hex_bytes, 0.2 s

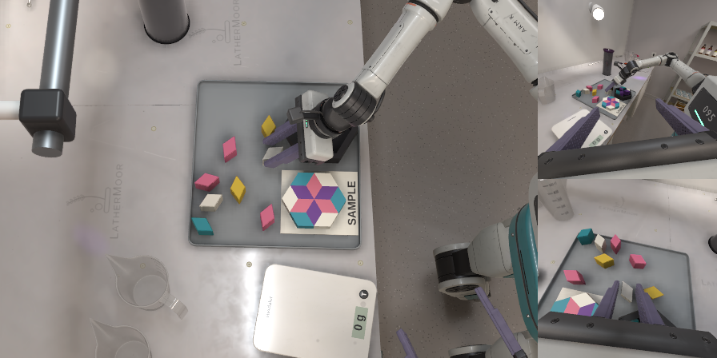R 9 1464 552, -56 83 -3, -5 0 100, 37. L 276 1229 185, -30 36 88, 84 -33 42, 128. Camera 2414, 0 95 32, 100 0 0

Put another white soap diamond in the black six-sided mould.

800800800800800800D8A800800800800800800000
